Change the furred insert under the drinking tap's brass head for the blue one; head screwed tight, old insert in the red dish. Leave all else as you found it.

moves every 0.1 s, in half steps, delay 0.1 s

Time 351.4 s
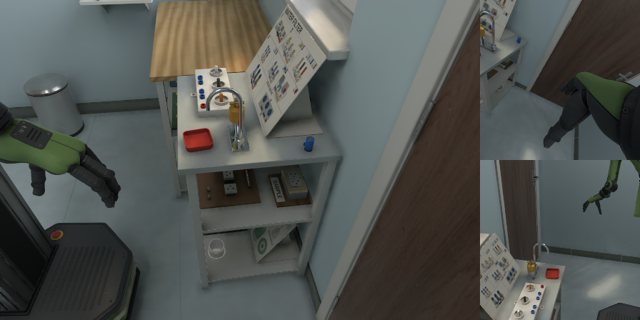C544 R437605334500600500600500503096t515488623i521606624m504606625r487607622e406494296

hold
B501500503
B502500510
B504500521
R503500503 B507500532
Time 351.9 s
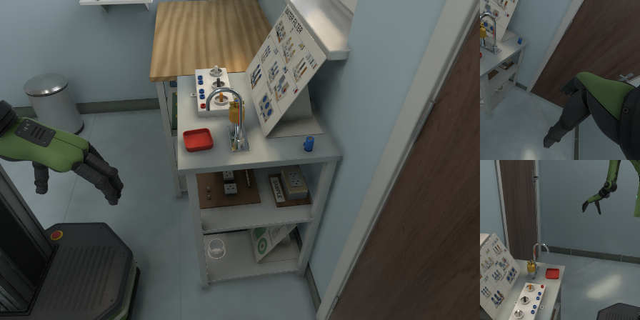C544 R439605336500600500600500505096t515488623i521606624m504606625r487607622e408494297

B509500542
B511500550
B512501558
B514501565
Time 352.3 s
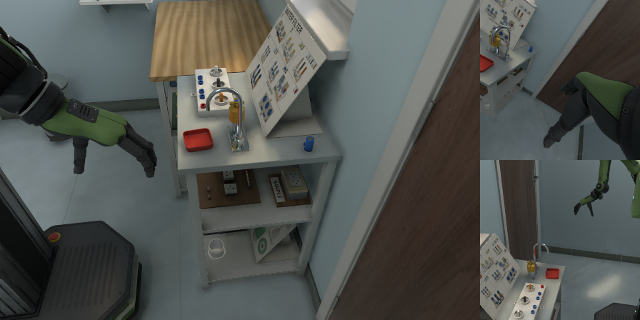C544 R450605351500600500598500518096t515488623i521606624m504606625r487607622e423494307

B515501570
B516501575
R501500504 B517501579
B518501580
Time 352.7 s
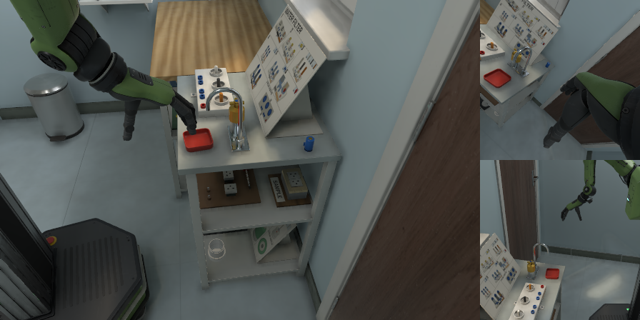C544 R464605378500600500592500539096t515488623i521606624m504606625r487607622e446494328

B517501580
B517501580
R499498498 B517501578
B516501574
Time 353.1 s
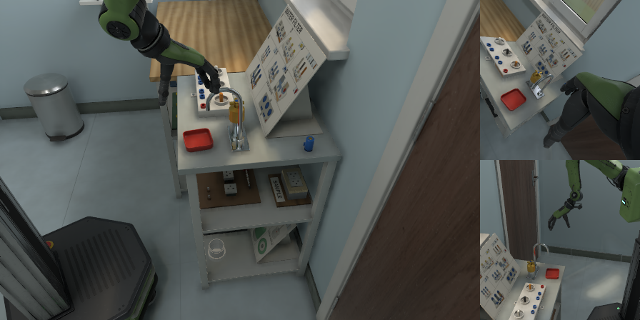C544 R472605411500600500581500559096t515488623i521606624m504606625r487607622e466494359

B515501570
B513501564
B512501556
B510501546
